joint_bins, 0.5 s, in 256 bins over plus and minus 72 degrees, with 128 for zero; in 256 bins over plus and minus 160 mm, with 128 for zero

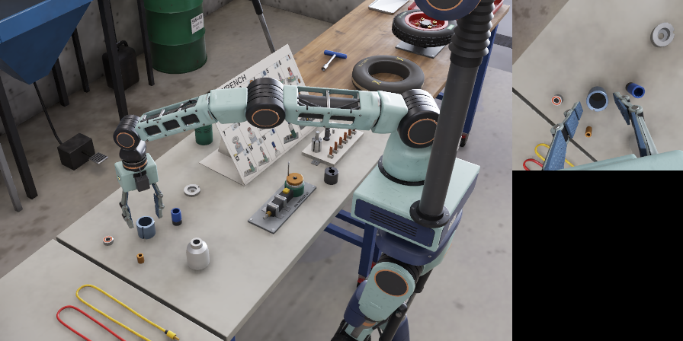R joints -37 77 -17 38 18 67 53, 617 366 888, 0 0 -100, -46 -89 0, 71. Torso joints 447. Base. Camera -330 1188 2029, 44 -64 -63, -83 -56 -1

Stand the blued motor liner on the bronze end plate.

128 132 128 126 128 127 128 132 128 128 128 128
